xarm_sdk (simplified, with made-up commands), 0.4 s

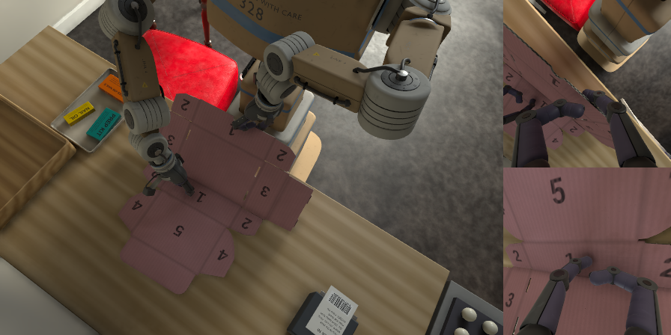R 479 -38 20, 0 31 -95, -14 -94 -31, 0, tips 0 0 147, 0 11 108. L 276 56 140, 0 -14 -99, -71 70 -10, 0, tips 0 0 146, 0 -11 108. Base. Camera 698 216 945, -37 -13 -92, -48 88 6
right.set_servo_cartesian([478.8, -37.6, 19.7, -161.9, 2.3, -7.9])
right.set_gripper_position(0)
right.move_thumb(0.0, -0.1, 147.1)
right.move_index(0.0, 10.8, 108.3)
left.set_servo_cartesian([275.6, 55.6, 139.5, -174.2, -5.4, -135.4])
left.set_gripper_position(0)
left.move_thumb(0.0, -0.2, 145.6)
left.move_index(0.0, -11.5, 108.1)
base.move(0.0, 0.0, 0.0)

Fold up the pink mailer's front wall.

right.set_servo_cartesian([430.8, -41.7, 56.7, -162.1, 2.5, -7.9])
right.move_thumb(0.0, -2.4, 147.9)
right.move_index(0.0, 10.7, 108.1)
left.set_servo_cartesian([248.1, 56.3, 96.2, -174.3, -5.7, -135.4])
left.move_thumb(0.0, -0.2, 146.6)
left.move_index(0.0, -11.9, 108.8)
base.move(0.0, -0.1, 0.0)
